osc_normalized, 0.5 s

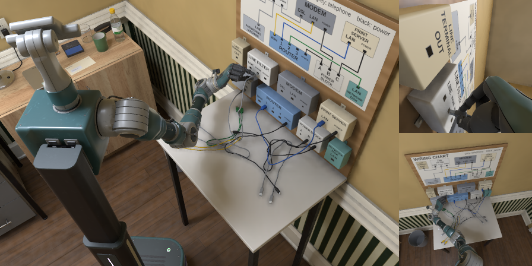R 518 -524 257, -21 -98 -4, 0 -4 100, 0, tips 14 36 125, 16 56 126, 7 45 63, -10 43 56, -22 42 51. Base. Camera -626 -485 1248, 64 11 -76, 8 -99 -8

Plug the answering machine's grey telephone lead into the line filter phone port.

[0.000, 0.000, 0.000, 0.000, 0.000, 0.000, 1.00, 0.000, 0.000, 0.000, 0.000, 0.000, 0.000, 0.000, 0.000, 0.000, 0.000, 0.000, 0.000, 0.000, 0.000, 0.000, 0.000, 0.000, 0.000]
